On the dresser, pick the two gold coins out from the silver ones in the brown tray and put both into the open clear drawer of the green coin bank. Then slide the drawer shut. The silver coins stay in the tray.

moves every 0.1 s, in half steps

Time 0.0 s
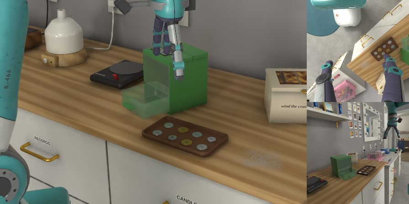C525 R504575458501600500478500598106t500437622i510562623m490562623e453527412

R499502496
hold
hold
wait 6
R503506496t500501500i500499500m500499500
R505520509500496500500t500509500i500491500m500491500
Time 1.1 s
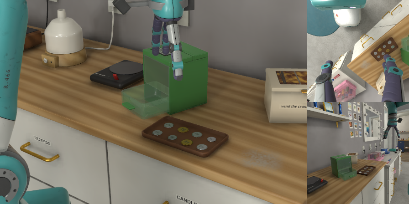C525 R504575458501600500478500598106t500437622i510562623m490562623e453527412

R509536523500494500500t500512500i500488500m500488500
R511552536500490500500t500511499i500489499m500489499
R512562544502486500500t500508499i500490499m500490499
R514568548502484500500t500506500i500489496m500489496
R513570550500482500500t500506500i500488492m500488492
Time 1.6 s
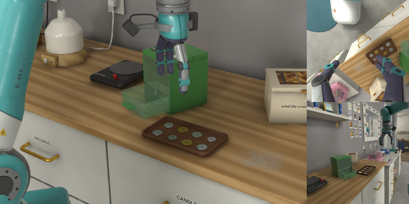C525 R507589469500600500468500595078t500452622i510544622m490544622e458530419

R513570550500480500500t500506498i500486487m500486487
R513568550502480500500t500507495i500488489m500488489
R513568550502480500500t500508492i500490494m500490494
R513570550500480500500t500509489i500490498m500490498
R514570548500480500500t500511490i500494499m500494499
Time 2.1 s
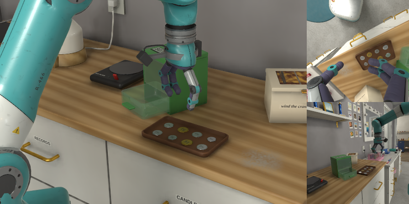C525 R511607484500600499451500587047t500464614i510525610m490525610e467538432

R512570548502482500500t500509494i500495500m500495500
R512572546502484500500t500507498i500497500m500497500
R512572544502484500500t500506500
R510566534502490500500t500506500i500500499m500500499
R505560523502496498500t500507499i500498499m500498499
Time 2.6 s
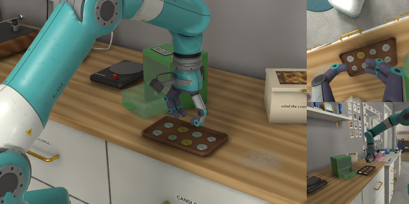C525 R514624497499600499439500579031t500475609i510520609m490520609e475550444

R503548510500498498500t500503500i500499500m500499500
R500534502t500501499i500497500m500497500
R499520496t500499500i500501500m500501500
R499510494502500500500i500501500m500501500
hold
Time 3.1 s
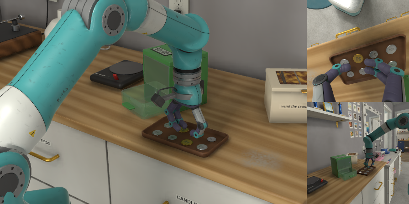C525 R515634500500600500438500578026t500479608i510519609m490519609e476554447

R501504494
Rt500501500
R499502494
R499504494
R499512496
R501522496
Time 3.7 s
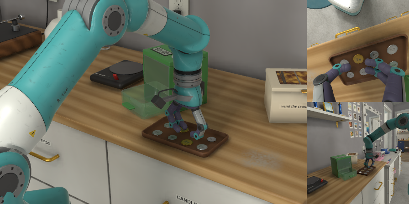C525 R515635500500600500438500579026t500479608i510520609m490520609e476554447

R499526496
R499524496
R499518496
R499514496
hold
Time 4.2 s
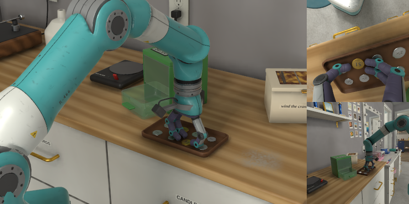C525 R515640500500600500438500579026t500479608i510520609m490520609e477556448

R499504494
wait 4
R499502494
hold
hold
hold
R499504494
R499506494
hold
R499506494
Rt500499501m500500501
Ri500500501
hold
hold
Rt500504500i500495500m500495500
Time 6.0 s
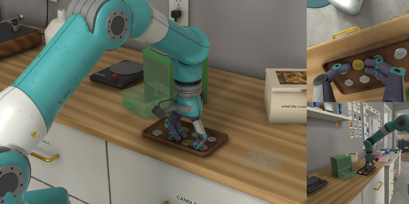C525 R515641500500600500438500578026t500479608i510520609m490520609e477556448

hold
Rt500504500i500495500m500495500
R499504496t500501500i500495500m500498500
Rt500499500i500499500m500499500
Rt500502499i500498499m500498499
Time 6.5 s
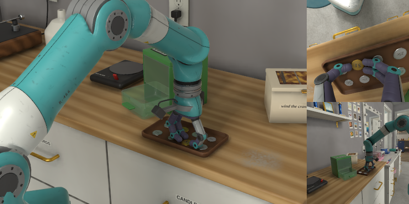C525 R515641500500600500438500579020t500481608i510515609m490516609e477556448

Rt500503498m500498499
Rt500505498i500497499m500496499
R499506494
hold
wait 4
R499494494
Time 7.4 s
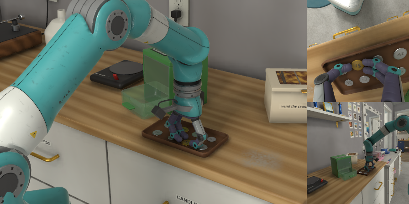C525 R515641500500600500438500579019t500482608i510515609m490516609e477556448

R499482494
R497464496502496498500
R492448499505494495500
R484438514509490493500
R473438535511484491500
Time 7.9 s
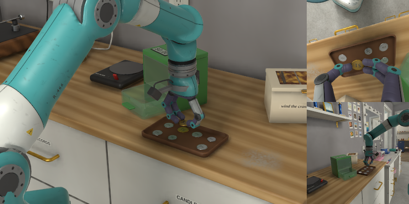C525 R513627503504600505433499575019t500482608i510515609m490516610e473550445

R462456559514480488500
R455478579516478486500
R452494586518476486500
R450500586520476487500
R450502588518478486500
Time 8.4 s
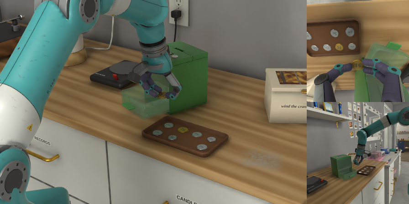C525 R500622527514597522419499559019t500482608i510515609m490516610e465550451

R452504586516480486500
R457520577513486492500
R465538564509492495500
R479552538504496497500
R492560513
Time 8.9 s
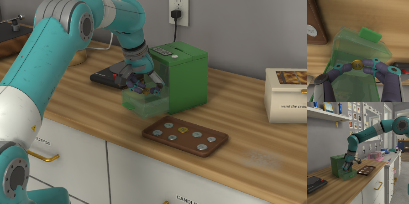C525 R492630546518594530414501551019t500482608i510515609m490516610e460561462

R501548496
R501534490
R499518490
hold
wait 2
Rt500502499i500498499m500498499
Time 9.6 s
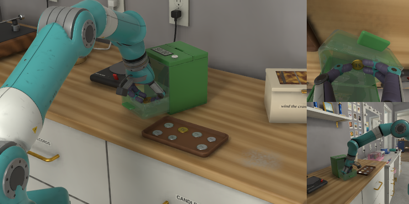C525 R492636547518594530414500551019t500482608i510515609m490516610e461565464

R498498488t500499500i500499500m500499500
R498494488t500498500i500502500m500502500
R498492488t500497500i500503500m500503500
R498496488t500497500i500506500m500505500
hold
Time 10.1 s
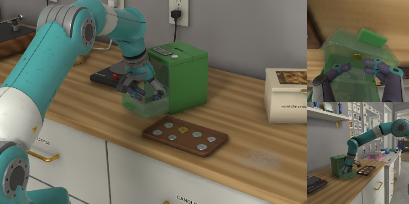C525 R492634547518593530414500551026t500479608i510519609m490519610e461564463

Ri500503500
hold
R498500488
R496486485
R494470481
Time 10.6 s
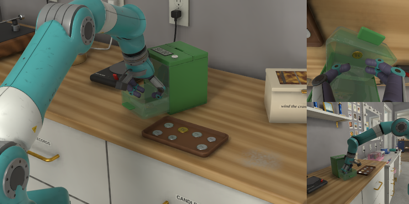C525 R492631546518593531414500551028t500478608i510521609m490521610e461563463

R498458469498498502500
R508456457491496505500
R527476437485494508500
R539502420480494512500
R546516413478492513500
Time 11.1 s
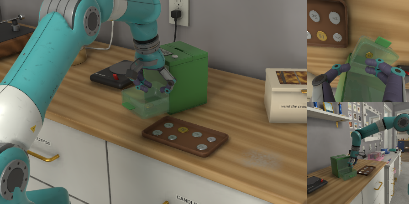C525 R499624533511597520412500547028t500478608i510521609m490521610e464557458

R548518414476492513500
R547522418476492511500
R544526425479494509500
R538530441483494508500
R528536457489496507500
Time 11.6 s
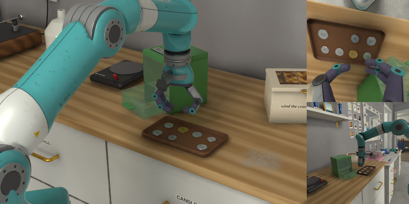C525 R511630516500600502409499542028t500478608i510521609m490521610e474562455

R517534476494498503500
R508528487
R499520490
R495512489
hold
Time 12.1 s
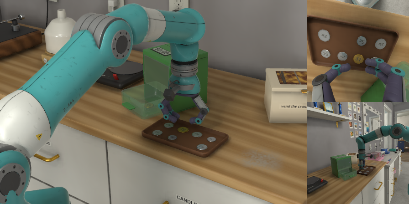C525 R514635515499600500409499541028t500478608i510521609m490521610e477567456

hold
hold
R493512489500504500500
R493524491500508500500
R493526491500508500500
R493522489
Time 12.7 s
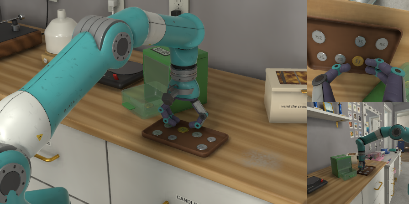C525 R513638516500600500411500545028t500478608i510521609m490521610e477568457

R493518489
R495514489
hold
hold
Rt500506500i500496500m500496500
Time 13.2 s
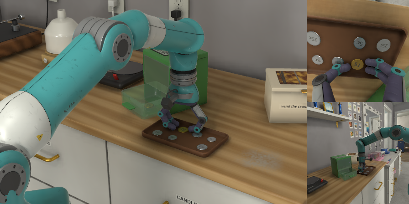C525 R513641516500600500411500546028t500478608i510521609m490521609e477569457

Ri500495500m500495500
Ri500495500m500495500
Rt500503500i500495500m500495500
Rt500498500i500499500m500499500
Rt500500499i500498499m500498499
Rt500502498i500498498m500498498
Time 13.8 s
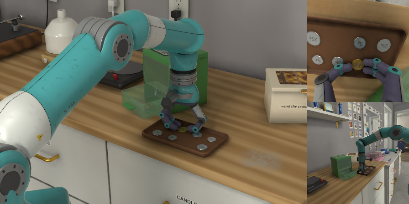C525 R513641516500600500411500546020t500482608i510516609m490516609e477569457

Ri500498499m500498499
Rt500504498i500497499m500497499
R495504489
Rt500504499
R495502489
R495494489
R493482489
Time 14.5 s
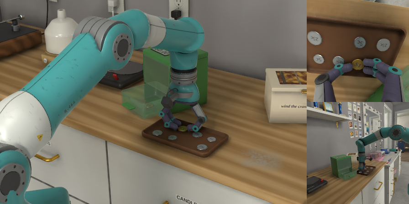C525 R513639515500600500411500546019t500483608i510516609m490516609e477569457

R491466489504500497500
R489452492507502495500
R481440506511502493500
R469438524517502492500
R455454547522504489500
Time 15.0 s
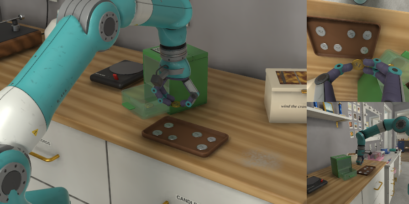C525 R509624521506599511412500548019t500483608i510516609m490516609e472559454

R445476565524504487500
R440492575526504485500
R440502575524504487500
R447520566519502490500
R458540555513502494500
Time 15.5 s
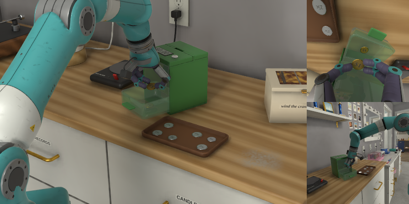C525 R495623541517594528414501551019t500483608i510516609m490516609e462558459

R476554531508500497500
R489558507
R499546494
R501532490
R499518490
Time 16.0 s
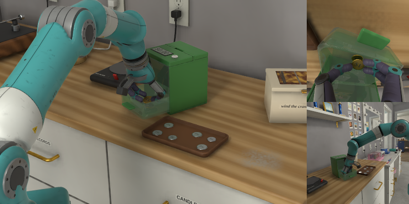C525 R493636547519593531414500551019t500483608i510516609m490516609e461565464

hold
hold
R500500488t500503498i500498499m500498499
R498498488t500501500i500499500m500499500
R498496488t500499500i500501500m500501500
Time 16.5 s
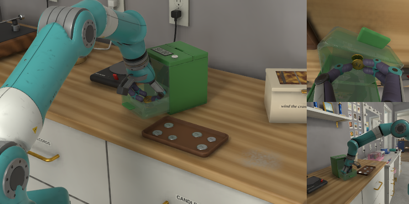C525 R493635547519593532414500551019t500482608i510516609m490516609e461565464

R498494488t500498500i500502500m500502500
R498496486t500496500i500504500m500504500
R498500486
hold
hold
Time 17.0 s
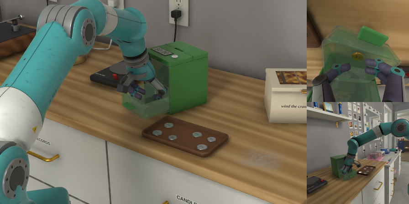C525 R493634547519593532414500551027t500479608i510520609m490520609e461564463

R496484487t500497500i500503500m500503500
R492462485500502500500t500491501i500509500m500509500
R479452473501506496500t500491501i500509500
R465456463501510492500
R448476451504518488500m500503500
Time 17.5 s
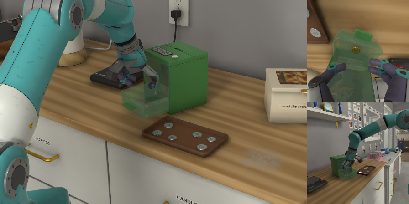C525 R487623543525592531418503556044t500470609i510529609m490528609e457556459

R441502446504526484500
R450528455504526482500t500500499
R468548469506524485500
R490556485503516490500
R505550495501508496500
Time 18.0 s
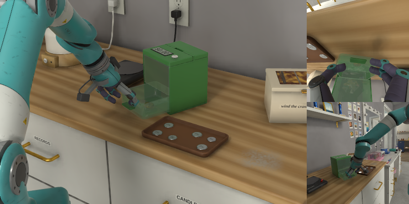C525 R478632536541587528430510571046t500469608i510529609m490529609e447549456

R510538497
R508524497
R504512497
hold
hold
hold
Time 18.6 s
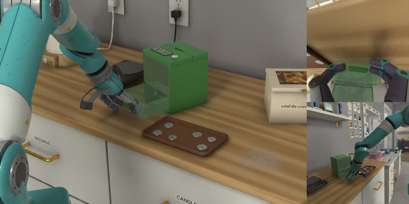C525 R480637537542587528431510572046t500469608i510529609m490529609e448552459

R501498492t500506500i500492500m500492500
Ri500489500m500489500
Rt500505500i500495500m500495500
Rt500498500i500495500m500502500
Rt500501499i500499499m500497498
R501500494t500506498i500495498m500492497
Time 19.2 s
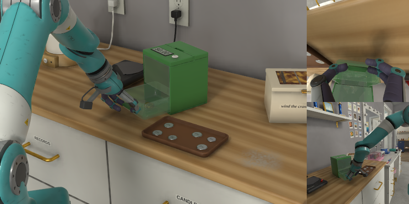C525 R480636536542587528431510572036t500473608i510521609m490525609e448552459

Rt500511496i500493497m500488496
Rt500511496i500493497m500489496
R503504494t500512495i500493497m500487495
R506506497t500512495i500495499m500486495
R514506504m500485495
